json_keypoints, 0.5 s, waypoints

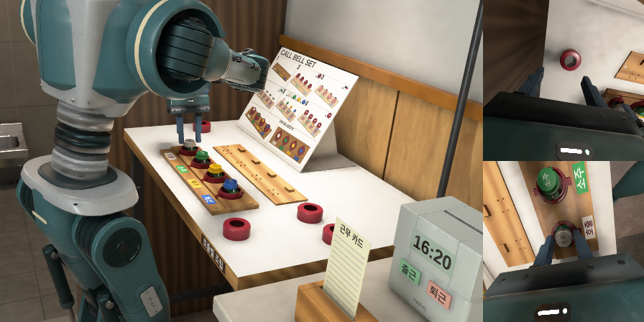R 366 116 58, -9 -24 -97, -93 38 -1, 38. L 557 299 117, 0 0 -100, -34 -94 0, 72. Base. Camera -568 -976 575, 67 64 -37, 71 -70 7
{"right": {"points": [376.9, 144.6, 173.9, 393.0, 105.1, 58.0, 339.1, 127.0, 57.7]}, "left": {"points": [557.6, 298.8, 236.9, 541.8, 255.4, 116.9, 573.2, 342.3, 116.9]}, "base": [0.0, 0.0, 0.000]}

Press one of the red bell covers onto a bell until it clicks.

{"right": {"points": [377.0, 142.4, 193.6, 391.9, 104.0, 77.5, 340.2, 124.5, 77.4]}, "left": {"points": [557.6, 294.8, 223.4, 541.7, 251.5, 103.4, 573.1, 338.3, 103.5]}, "base": [-0.1, -0.1, 0.000]}
